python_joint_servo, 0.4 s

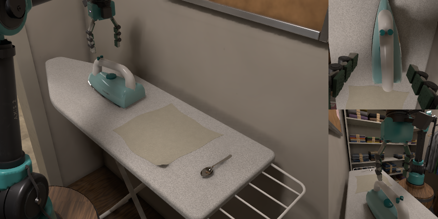R joints -77 14 95 0 90 -50, 347 545 1083, 0 0 -100, 80 60 0, 85. Camera 602 -586 1569, -3 83 -56, 100 4 0
arm.servo_j([-1.341, 0.240, 1.654, 0.001, 1.573, -0.876])
arm.gripper.move(0.085)

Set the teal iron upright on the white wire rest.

arm.servo_j([-1.330, 0.271, 1.656, 0.002, 1.575, -1.083])
